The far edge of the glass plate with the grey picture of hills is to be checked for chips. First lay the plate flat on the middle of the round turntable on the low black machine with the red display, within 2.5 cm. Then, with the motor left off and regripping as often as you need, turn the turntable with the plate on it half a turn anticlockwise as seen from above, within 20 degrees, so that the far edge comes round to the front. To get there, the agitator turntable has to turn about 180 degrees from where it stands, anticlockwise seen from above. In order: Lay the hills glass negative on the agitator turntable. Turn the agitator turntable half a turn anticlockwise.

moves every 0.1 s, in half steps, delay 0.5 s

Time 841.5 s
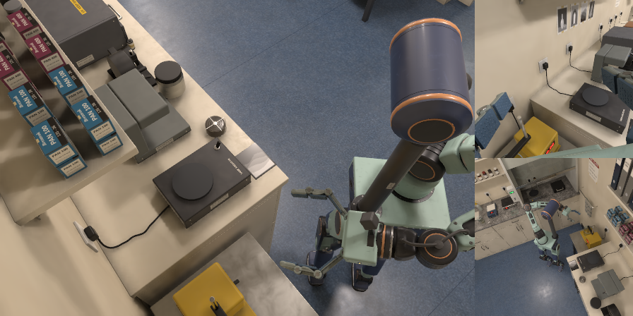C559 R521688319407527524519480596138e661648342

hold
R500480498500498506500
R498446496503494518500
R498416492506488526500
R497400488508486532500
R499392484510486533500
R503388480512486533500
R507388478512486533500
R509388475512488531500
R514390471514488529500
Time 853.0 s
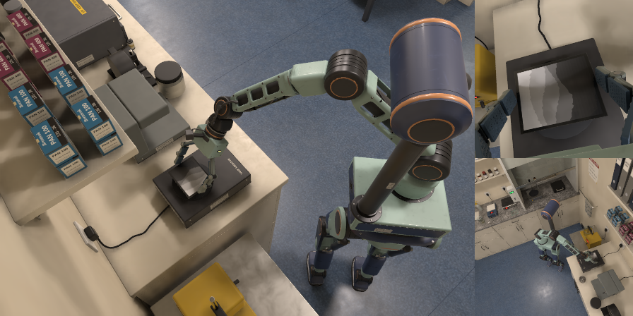C559 R453767392451578460438500578124e558663405

R502522502
R502508500
R500502498500500500514
R500502498
hold
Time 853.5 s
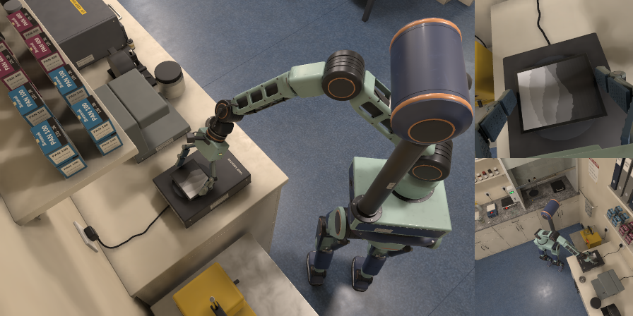C559 R453772392451578460438500578124e557665406

hold
hold
hold
R500480500
R496460500502498502500
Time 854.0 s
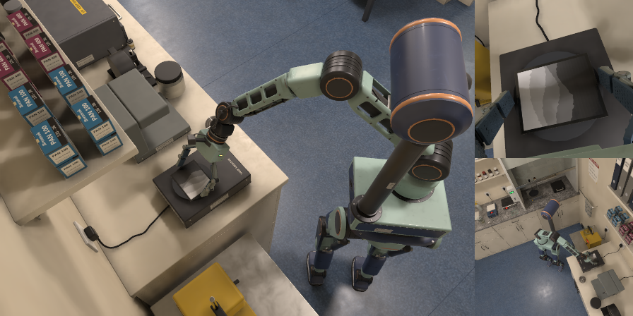C559 R453774392451577460438501578136e557666407

R484460497506490506500
R466472496513482509460
R446484497515478511460
R430488496515476513460
R428498496515474515460
R436506496515476515469
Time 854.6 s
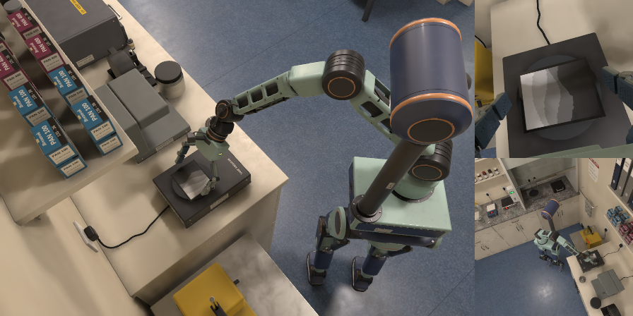C559 R453770392450577460437500578138e558664406

R454510497513480513500
R476514495509486510500
R490516495504492506500
R498512496
R509508489
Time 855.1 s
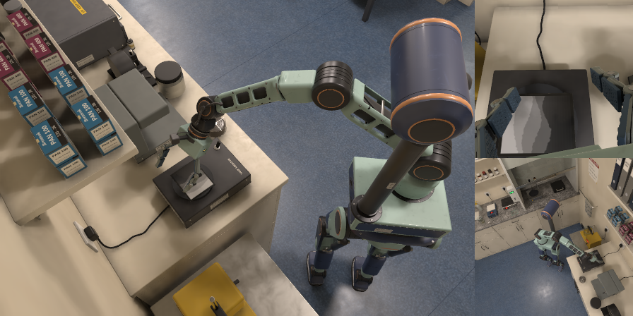C559 R438765391450577460423483562107e551673403

R521504481
R533504476
R541502478
R547502485
R550502493
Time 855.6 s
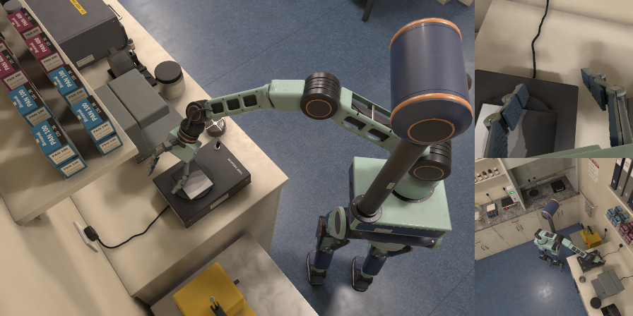C559 R432768390450576459418473551090e546681403

R550502501
R549504509
R547504517
R544504525
R538504534
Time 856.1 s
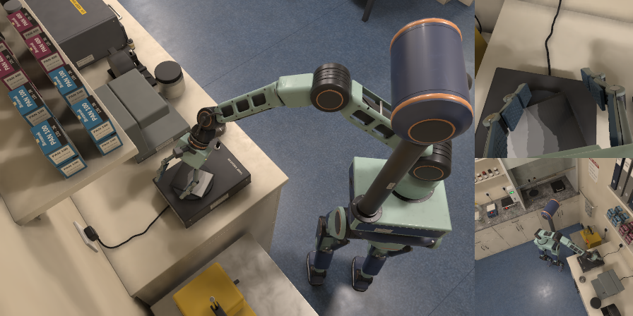C559 R441769384449576459419473551089e552671403

R532504538
R525504545
R517504549
R509504552502500500500
R501504550
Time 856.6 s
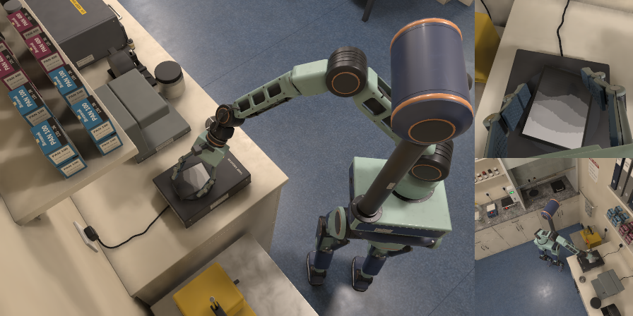C559 R454768387449576459419473551089e560663408

R493502547
R487502543
R484502535
R487502525
R493502512
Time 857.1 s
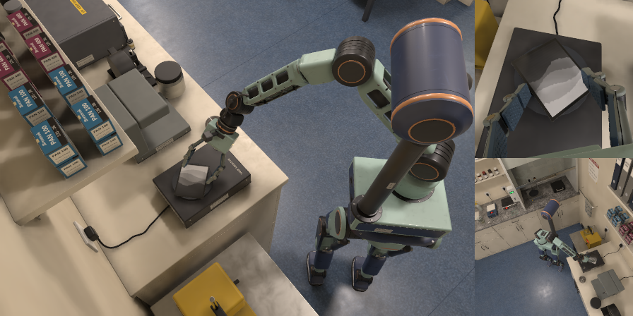C559 R460769399449576459418473551089e564662414

hold
hold
hold
R502478504
R506454508
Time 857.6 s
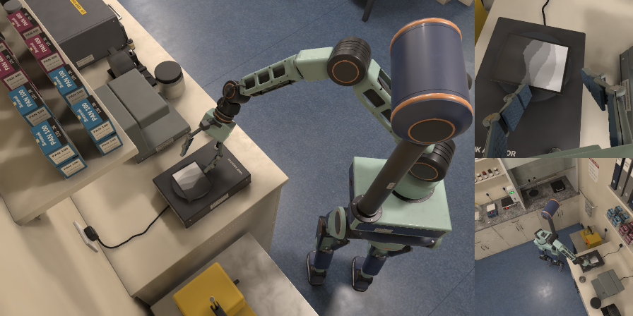C559 R457769408450576459418473551089e562665417

R515430513
R523422519500500500540
R530420524500500500540
R533428524500500500540
R529440522500500500540
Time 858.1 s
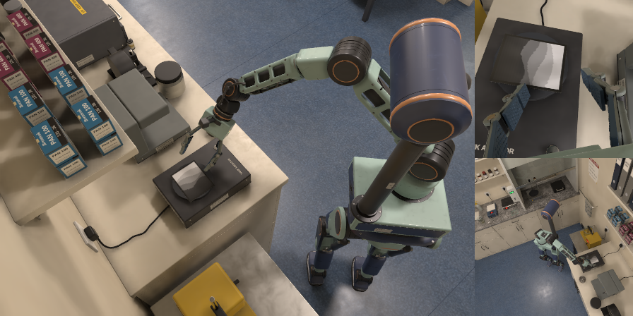C559 R457766409449576460419473551089e563665417

R523456517500498500532
R513478509
R504494502
hold
hold
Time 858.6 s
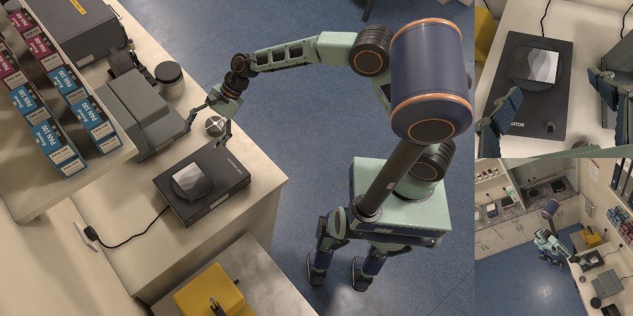C559 R465745415449576460419472551113e573654414

hold
hold
hold
hold
hold
